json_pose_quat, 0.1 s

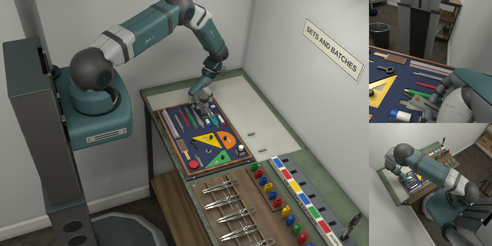R 486 162 877, 9 -46 -88, -95 21 -21, 4, tips 18 33 106, 18 59 108, 7 45 63. Base. Camera -33 -840 1893, 29 66 -70, 93 -38 3
{"arm": {"position": [0.486, 0.162, 0.877], "rotation": [0.104, 0.588, -0.772, 0.217], "gripper": 0.004, "thumb": [0.018, 0.033, 0.106], "index": [0.018, 0.059, 0.108], "middle": [0.007, 0.045, 0.063]}, "base": [0.000, 0.000, 0.000]}

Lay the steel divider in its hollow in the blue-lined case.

{"arm": {"position": [0.472, 0.153, 0.865], "rotation": [0.122, 0.673, -0.715, 0.146], "gripper": 0.000, "thumb": [0.018, 0.038, 0.104], "index": [0.019, 0.052, 0.104]}, "base": [0.000, 0.000, -0.001]}
